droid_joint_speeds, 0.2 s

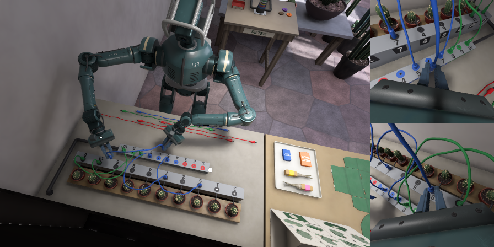R joints 106 56 -115 85 -68 36 -18, 624 -271 985, 56 42 -71, 61 -80 0, 13. L joints 83 29 -96 111 -136 53 57, 500 -26 920, 54 -46 -71, -64 -77 1, 13. Torso joints 366. Base. Camera 897 107 1919, -49 -4 -87, -18 98 6

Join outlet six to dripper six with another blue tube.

[-0.32, -0.29, -0.08, -0.27, -0.18, -0.44, 0.25, 1.00, -0.19, -0.38, 0.01, -0.67, -0.12, -0.13, 0.01, 1.00, 0.002, 0.000, 0.000, 0.00]
